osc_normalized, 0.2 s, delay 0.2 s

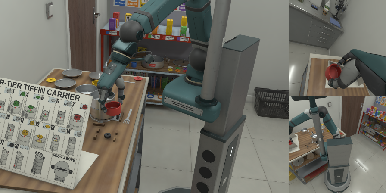R 99 561 1156, -6 -9 -99, 17 98 -10, 31, tips 15 14 124, 14 76 125, 6 45 63. Base. Camera -460 1215 1620, 50 -74 -45, -81 -58 6

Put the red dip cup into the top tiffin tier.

[0.127, -0.243, 0.116, -0.054, 0.010, -0.104, 0.67, 0.000, 0.000, 0.000, 0.000, 0.000, 0.000, 0.000, 0.000, 0.000, 0.000, 0.000, 0.000]
